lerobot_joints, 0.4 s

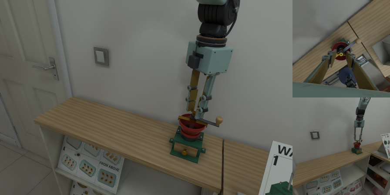R joints 25 36 96 0 48 20, 755 -337 1053, 0 0 -100, -71 -71 0, 44. Torso joints 144. Camera 176 -356 1395, 82 31 -49, 38 -92 5
{"j1.pos": 25.0, "j2.pos": 36.0, "j3.pos": 95.7, "j4.pos": 0.2, "j5.pos": 48.2, "j6.pos": 19.8, "grip.pos": 25, "t1.pos": 143.6}

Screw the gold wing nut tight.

{"j1.pos": 22.7, "j2.pos": 34.6, "j3.pos": 98.4, "j4.pos": 0.3, "j5.pos": 47.1, "j6.pos": 22.8, "grip.pos": 25, "t1.pos": 143.7}
